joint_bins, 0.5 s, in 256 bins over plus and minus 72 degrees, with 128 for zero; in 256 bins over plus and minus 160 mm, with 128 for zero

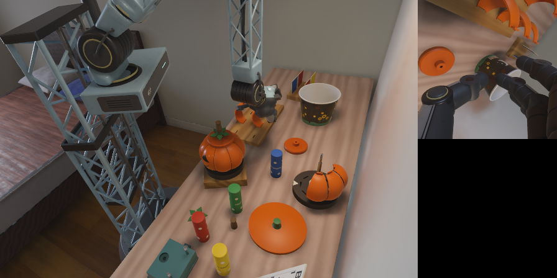R joints 4 49 -4 132 -67 -49 -27, 593 116 194, 35 62 -70, -9 77 64, 10, tips 0 -11 175, 30 51 178, 0 23 178, -30 50 178. Torso joints 694. Base. Camera 510 -794 818, -17 75 -64, 99 10 -14

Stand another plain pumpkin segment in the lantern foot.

109 126 124 126 118 133 81 17 128 128 128 128 128 128 128 128 128 128 128 128 128 128 128 128
